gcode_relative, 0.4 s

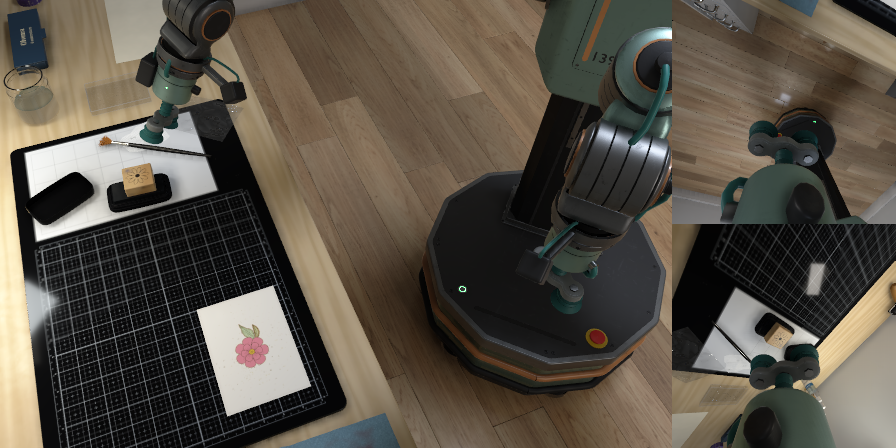R 501 -603 139, 36 -29 -89, 93 16 33, 40. L 563 -48 187, 0 -2 -100, -62 -79 1, 40. Camera 992 -118 784, -55 -24 -80, -40 91 0

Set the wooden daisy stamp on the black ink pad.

M2
